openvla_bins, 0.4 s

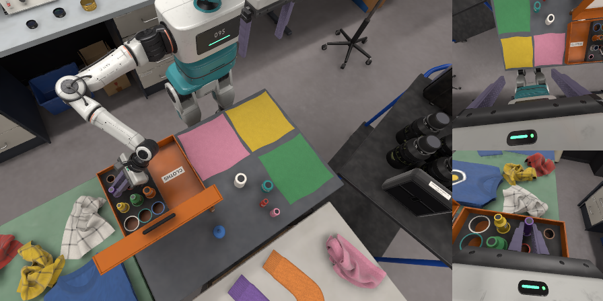R -434 157 922, -64 61 46, -54 -79 30, 20. L 104 -321 692, -5 39 92, -81 52 -26, 128. Base. Camera 1849, 5 -38 -92

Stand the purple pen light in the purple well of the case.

128 129 130 128 128 128 33 128 128 128 128 128 128 255 128 128 128
